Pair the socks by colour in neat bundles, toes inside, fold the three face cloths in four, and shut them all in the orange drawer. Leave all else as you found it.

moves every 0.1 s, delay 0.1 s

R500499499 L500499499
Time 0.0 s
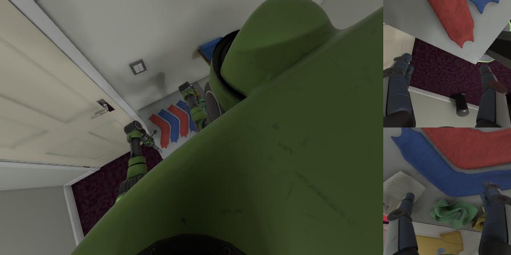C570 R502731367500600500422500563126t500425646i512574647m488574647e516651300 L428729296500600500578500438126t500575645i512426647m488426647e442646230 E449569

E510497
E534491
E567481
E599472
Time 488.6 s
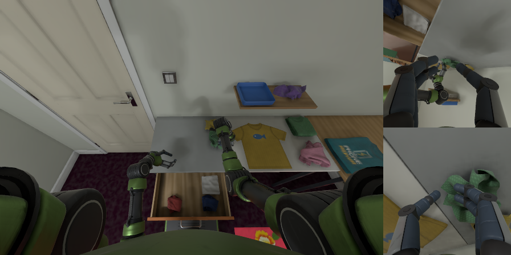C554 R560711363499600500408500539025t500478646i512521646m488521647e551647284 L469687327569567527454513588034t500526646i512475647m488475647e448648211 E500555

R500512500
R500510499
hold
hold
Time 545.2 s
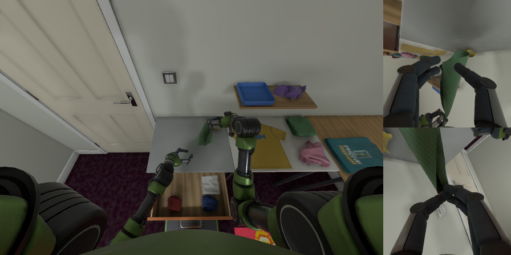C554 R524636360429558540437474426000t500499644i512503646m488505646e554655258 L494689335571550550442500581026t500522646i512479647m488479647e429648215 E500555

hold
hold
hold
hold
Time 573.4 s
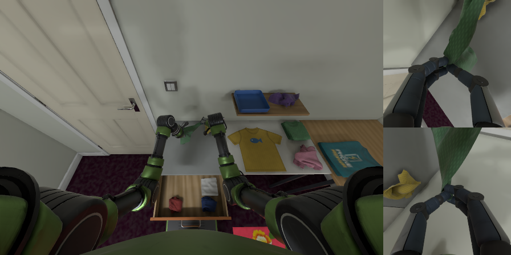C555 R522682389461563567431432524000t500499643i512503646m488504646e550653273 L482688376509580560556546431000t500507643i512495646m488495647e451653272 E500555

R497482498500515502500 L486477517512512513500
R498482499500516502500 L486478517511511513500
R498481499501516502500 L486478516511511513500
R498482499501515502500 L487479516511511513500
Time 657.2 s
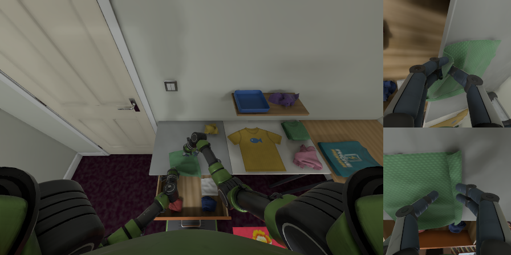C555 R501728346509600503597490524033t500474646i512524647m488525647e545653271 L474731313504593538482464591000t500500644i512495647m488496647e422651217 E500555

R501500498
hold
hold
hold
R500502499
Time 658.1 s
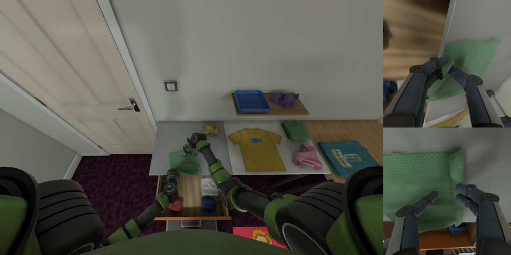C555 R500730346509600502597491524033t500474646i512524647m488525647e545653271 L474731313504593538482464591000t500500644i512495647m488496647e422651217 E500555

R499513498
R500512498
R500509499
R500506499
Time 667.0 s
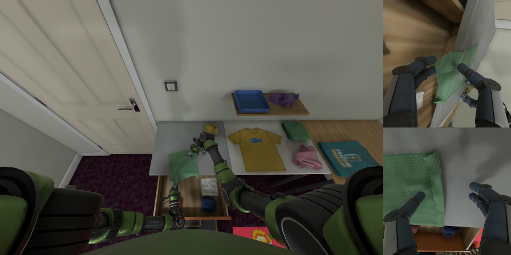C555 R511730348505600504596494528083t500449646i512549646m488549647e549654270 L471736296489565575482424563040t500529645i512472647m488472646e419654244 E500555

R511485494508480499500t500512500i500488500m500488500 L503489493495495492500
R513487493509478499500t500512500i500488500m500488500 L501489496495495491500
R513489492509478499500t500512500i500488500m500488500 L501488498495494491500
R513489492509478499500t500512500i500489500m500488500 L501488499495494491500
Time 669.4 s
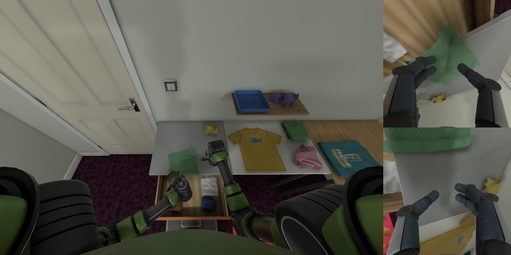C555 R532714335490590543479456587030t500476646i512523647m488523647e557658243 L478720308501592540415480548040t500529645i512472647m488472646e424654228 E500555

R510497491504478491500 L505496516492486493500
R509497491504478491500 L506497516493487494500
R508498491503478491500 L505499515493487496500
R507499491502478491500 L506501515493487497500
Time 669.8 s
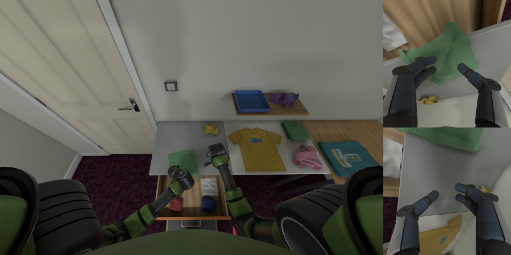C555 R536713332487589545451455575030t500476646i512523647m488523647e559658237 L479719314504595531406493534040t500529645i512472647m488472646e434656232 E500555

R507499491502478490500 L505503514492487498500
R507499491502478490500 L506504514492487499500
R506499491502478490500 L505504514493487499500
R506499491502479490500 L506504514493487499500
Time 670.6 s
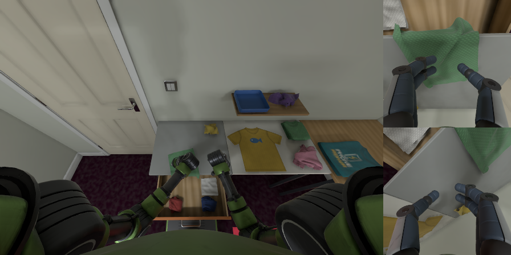C555 R540713327485589542413468538030t500476646i512523647m488523647e562656228 L483722323500599515400499506040t500529645i512472647m488472646e449658247 E500555

R506499491502478490500 L505504514493487499500
R505499491502478490500 L505504514492487499500
R505499492502479490500 L505504513493487499500
R505500492502480491500 L505504512493488499500
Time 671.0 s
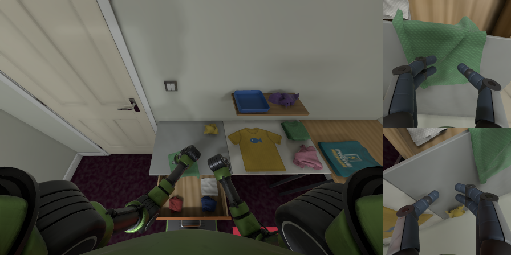C555 R542713325485590540405476518030t500476646i512523647m488523647e564656225 L484723327500600508400500494040t500529645i512472647m488472646e453657254 E500555

R504499494502484493500 L504503510495491499500
R503499494502488495500 L503502508496494500500
L501501504498496500500
R501500497 L500500502499498500500
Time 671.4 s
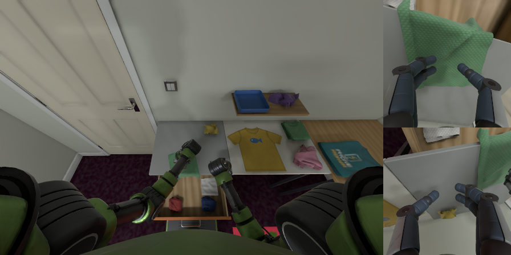C555 R543713323485591539401484499030t500476646i512523647m488523647e566654220 L486725331500600501401500483040t500529645i512472647m488472646e457656261 E500555

hold
hold
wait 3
R498499499
hold
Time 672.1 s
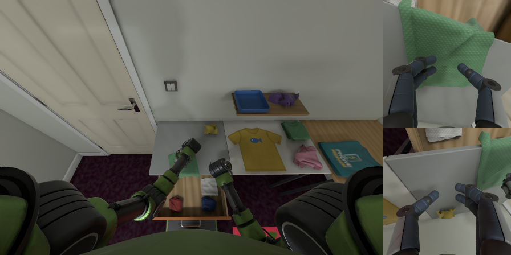C555 R544713322485591539401486496030t500476646i512523647m488523647e566654219 L486725332500600500402500481040t500529645i512472647m488472646e458655263 E500555

hold
hold
hold
L499502497
L498504495
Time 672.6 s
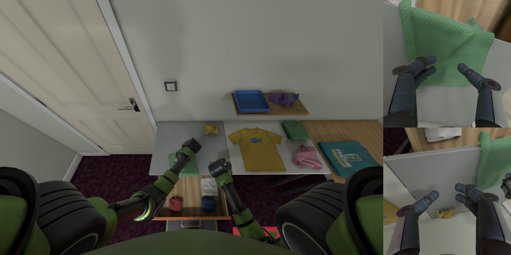C555 R543713322485591539401486496030t500476646i512523647m488523647e566654219 L486725331500600500402500481040t500529645i512472647m488472646e458655263 E500555

L497506492500500499500
L496508489
L496510487
L495511487500500499500
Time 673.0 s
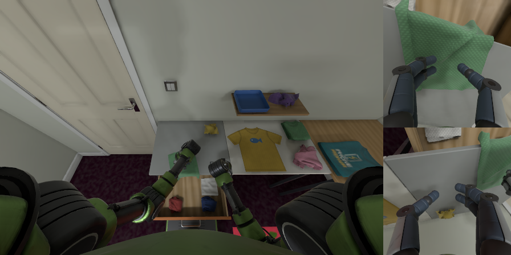C555 R543713322485591539401486496030t500476646i512523647m488523647e566654219 L485728329501600500402501481040t500529645i512472647m488472646e456656260 E500555

L495512487
L495512487500500499500
L496513489
L497512491
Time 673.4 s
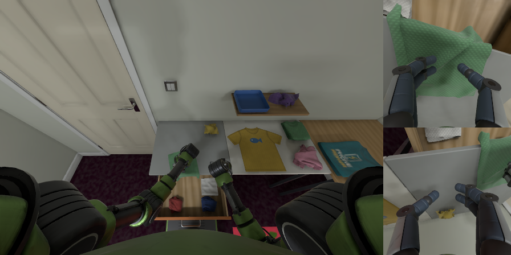C555 R543713322485591539401486496030t500476646i512523647m488523647e566654220 L484732325501600500402501481040t500529645i512472647m488472646e455657257 E500555

L497511493
L498509494
L498506496
hold
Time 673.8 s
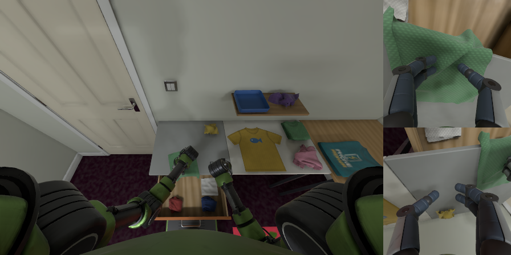C555 R543713322485591539401486496030t500476646i512523647m488523647e566654220 L483735323502600500402502481040t500529645i512472647m488472646e454657257 E500555

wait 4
L500500499
L500501499
hold
L500501499
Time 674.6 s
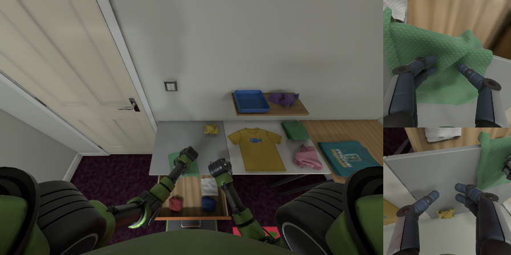C555 R543713322485591539401486496030t500476646i512523647m488523647e566654220 L483736323502600500402502481040t500529645i512472647m488472646e454657257 E500555

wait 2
Lt500505501i500496500m500495501
Lt500515500i500487500m500487500
Lt500527499i500479500m500479500
Lt500538497i500474500m500474500
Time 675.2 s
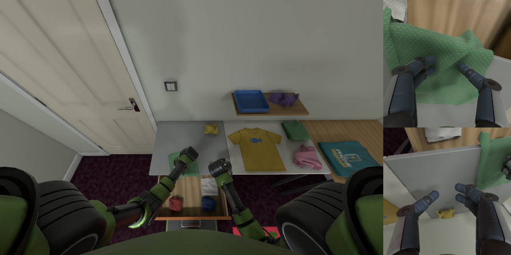C555 R543713322485591539401486496030t500476646i512523647m488523647e566654220 L483736323501600500402501481047t500532645i512468647m488468647e454657257 E500555

Lt500536496i500478500m500478500
Lt500527495i500484499
L500500499t500502500i500489498
L500501499t500490503i500496499
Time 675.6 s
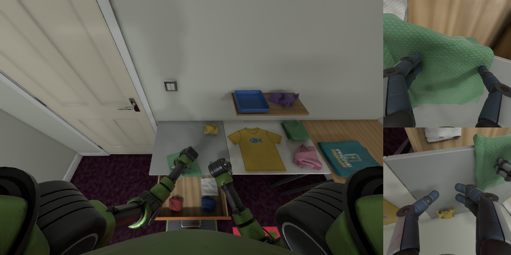C555 R543713322485591539401486496030t500476646i512523647m488523647e566654220 L483736323502600500402502481113t500573642i512442647m488442647e454657257 E500555

Lt500486504i500499500
L500501499t500492503i500503501m500501500
Lt500489503i500509502m500507501
Lt500484502i500513501m500512501
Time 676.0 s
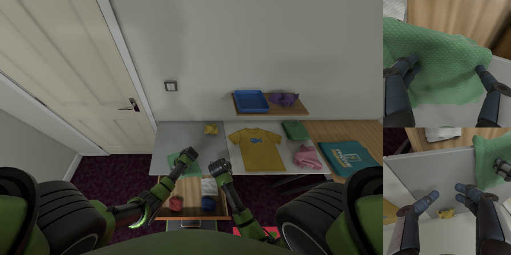C555 R543713322485591539401486496030t500476646i512523647m488523647e566654220 L483736323501600500402501481107t500564645i512439647m488441647e454657257 E500555

Li500512501
Lt500489501i500508500
Lt500494500i500505500m500505500
L499501499
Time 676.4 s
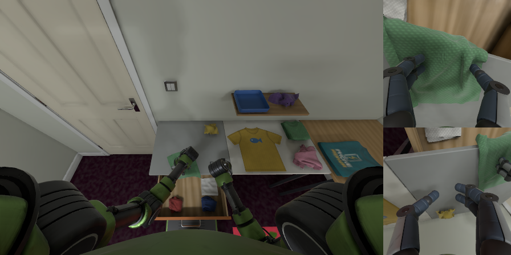C555 R543713322485591539401486496030t500476646i512523647m488523647e566654220 L483736323501600500402501481085t500553646i512451647m488450648e454657257 E500555

Lt500498499i500501499m500502499
Li500501499
Lm500502500
Lt500498500i500502500m500502500
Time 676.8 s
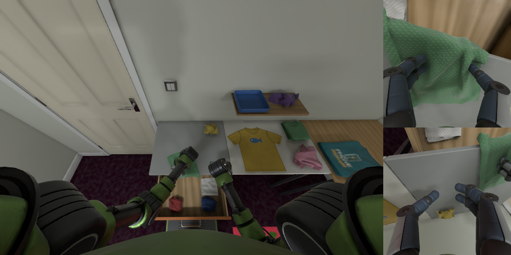C555 R543713322485591539401486496030t500476646i512523647m488523647e566654220 L483736323501600500402501481082t500551645i512453647m488452647e454657257 E500555

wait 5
Lt500499500
hold
L500501502
L500501506
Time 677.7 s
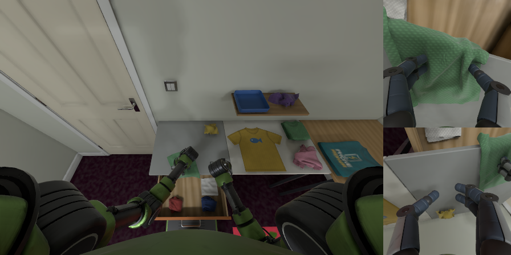C555 R543713322485591539401486496030t500476646i512523647m488523647e566654220 L483736323501600500402501481080t500551645i512454647m488453647e454657257 E500555

L500501512501501499500
L499501516501502499500
L499501519
L499501521500503500500m500501500
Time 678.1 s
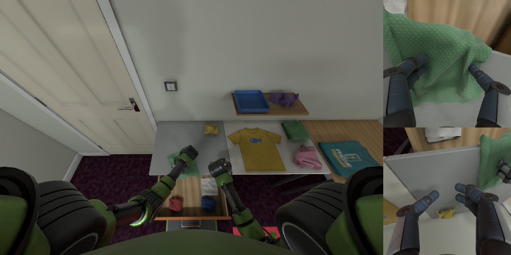C555 R543713322485591540401486496030t500476646i512523647m488523647e566654220 L483736327502600500402502482079t500551645i512454647m488454647e456656260 E500555

L499501522500506500500
L499501524500509500500
L499500523500511499500t500499500
L499500523501513499500
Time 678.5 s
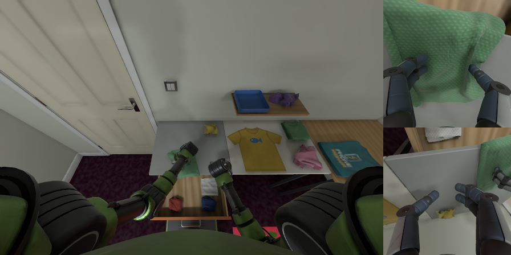C555 R543713322485591539401486496030t500476646i512523647m488523647e566654220 L483736333501600500401501487079t500551645i512454647m488454647e458655264 E500555

L499501522501514500500
L499501520501515500500t500499500i500501500
L499500516501516500500m500501500
L499500512500517500500
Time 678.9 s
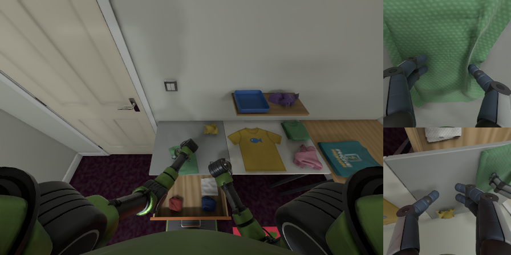C555 R543713322485591539401486496030t500476646i512523647m488523647e566654220 L483736341501600500400501504078t500550645i512454647m488455647e460654269 E500555

L499501509500518500500
L499500507501519500500t500499501
L499501505501519500500
L499501504501520499500
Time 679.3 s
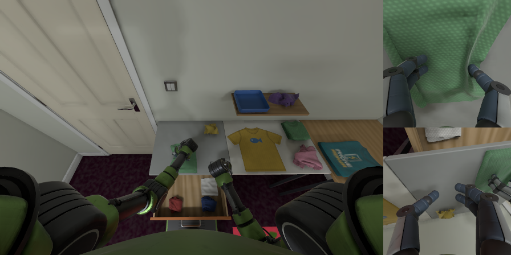C555 R543713322485591539401486496030t500476646i512523647m488523647e566654220 L482736344501600500403501524077t500549645i512454647m488455647e459654268 E500555

L499501503500520499500t500499500i500501500
L498501503500520499500
L498501503500520500500
L499501502500519500500
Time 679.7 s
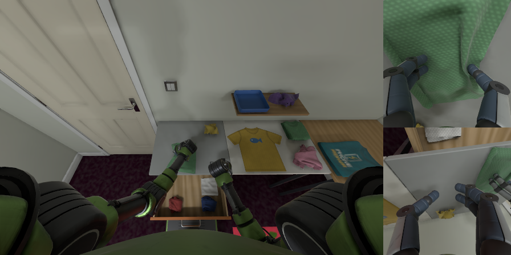C555 R543713322485591539401486496030t500476646i512523647m488523647e566654220 L482736346501600500409501542076t500549645i512455647m488455647e458655266 E500555

L499501500500519500500i500501500m500501500
L499501499500520499500
L499501497501520499500
L499501497501520499500t500499500
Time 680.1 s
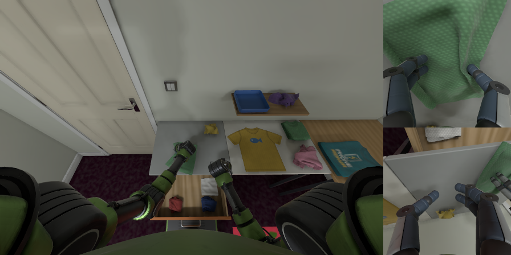C555 R543713322485591539401486496030t500476646i512523647m488523647e566654220 L482736346501600499420501560076t500549645i512455647m488456647e456655263 E500555

L499501496500520500500
L499501496500520500500i500501500
L499501496500519500500
L499501496500519500500
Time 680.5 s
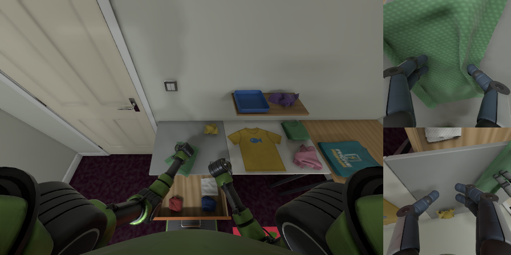C555 R543713322485591539401486496030t500476646i512523647m488523647e566654220 L482736346501600499435501576075t500548645i512456647m488456647e454656259 E500555

L498501495500519500500m500501500
L498501494500520500500
L498501492500520500500i500501500
L499501491500520500500t500499500
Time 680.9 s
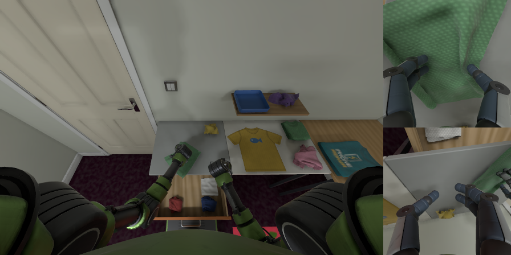C555 R543713322485591539401486496030t500476646i512523647m488523647e566654220 L482736345501600499452501588075t500548645i512456647m488457647e452657255 E500555

L499501489500520500500
L499501489500519499500
L498501488500519499500i500501500
L498501487501519500500
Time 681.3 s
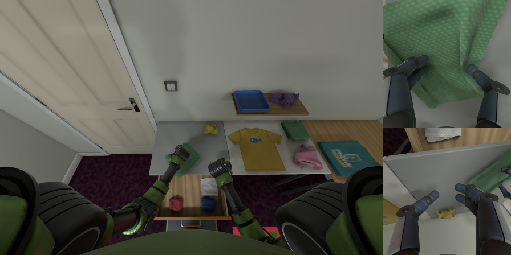C555 R543713322485591539401486496030t500476646i512523647m488523647e566654220 L482736342501600499475501597074t500548645i512457646m488457647e449658250 E500555

L499501485501517500500t500498500
L499502485500515500500
L499502485500511500500m500501500
L499501487500508500500
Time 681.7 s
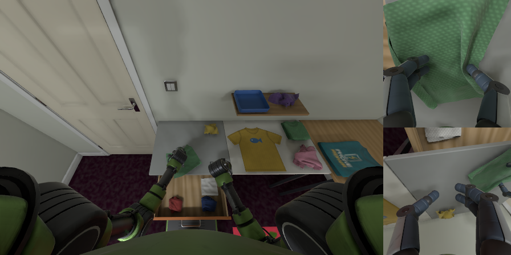C555 R543713322485591539401486496030t500476646i512523647m488523647e566654220 L481736338501600499492501600072t500547645i512458646m488458646e447658246 E500555

Lt500499500i500501500
Lt500498500
hold
hold
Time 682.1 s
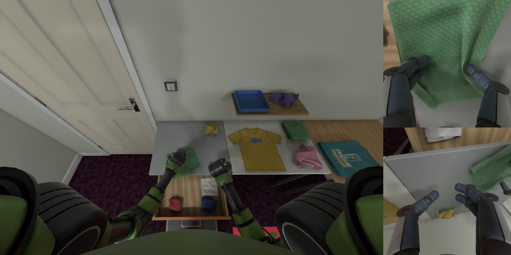C555 R543713322485591539401486496030t500476646i512523647m488523647e566654220 L481736335501600499498501600070t500546645i512459646m488459646e445658243 E500555

Lm500501500
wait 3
Lt500499500
hold
L499499498t500495500i500503500m500503500
L498493496501499500500t500484498i500511499m500511499
L497484494502498500500t500472495i500521497m500521497
L495475490504496500500t500466490i500527494m500527494
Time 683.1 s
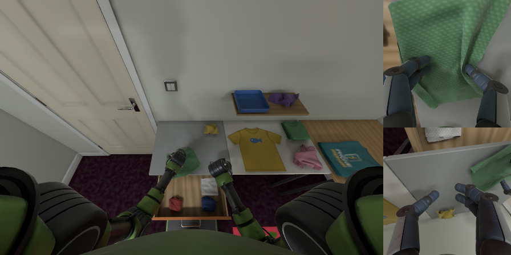C555 R543713322485591539401486496030t500476646i512523647m488523647e566654220 L481735335501600499498501600061t500541645i512462646m488462646e445658242 E500555

R500499499 L493470485506494499500t500471490i500525493m500526493
L492473484507494497500t500504504i500499503m500499503
L494482488m500491505
hold
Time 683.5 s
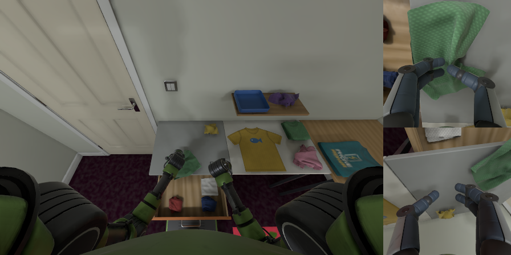C555 R543713322485591539401486496030t500476646i512523647m488523647e566654220 L479726331502600506492494600011t500513640i512485643m488485643e441657233 E500555

Lt500507503i500495502
hold
L500500500
hold
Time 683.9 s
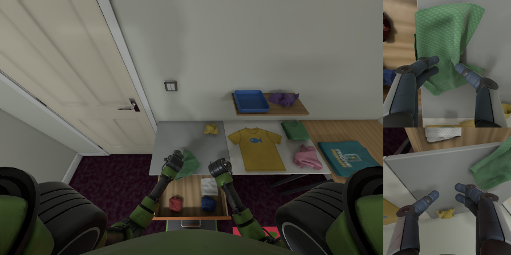C555 R543713322485591539401486496030t500476646i512523647m488523647e566654220 L479725330503600507491493599030t500524645i512477647m488477646e440657233 E500555

hold
hold
L500499499
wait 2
R498500501500498499500
